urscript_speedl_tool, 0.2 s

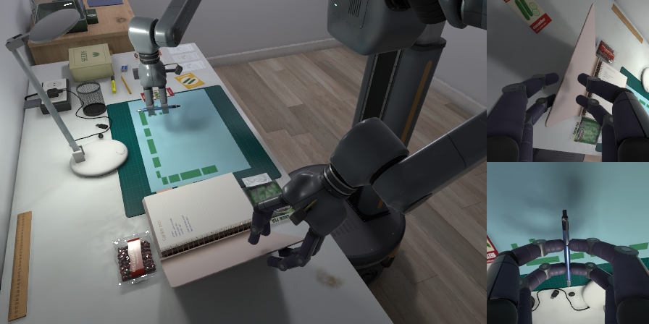R -282 656 1047, 0 100 0, 21 0 -98, 4, tips 22 -13 155, 22 10 155, -22 11 155, -22 -12 156. L 52 567 432, -53 85 -1, -64 -39 65, 32, tips 22 26 176, 22 -25 176, -22 -26 176, -22 25 176. Camera 727, 0 64 77, 100 0 0

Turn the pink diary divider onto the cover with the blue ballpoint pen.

speedl(in_tool([0.000, 0.000, 0.000, 0.00, 0.00, 0.00]), a=5) # right
rq_move(255) # right
set_thumb([0.000, 0.000, 0.000]) # right
set_index([0.000, 0.000, 0.000]) # right
set_middle([0.000, 0.000, 0.000]) # right
set_ring([0.000, 0.000, -0.005]) # right
speedl(in_tool([0.002, -0.173, 0.124, -0.20, -0.10, -0.58]), a=5) # left
rq_move(202) # left
set_thumb([0.000, 0.000, 0.000]) # left
set_index([0.000, 0.000, 0.000]) # left
set_middle([0.000, 0.000, 0.000]) # left
set_ring([0.000, 0.000, 0.000]) # left
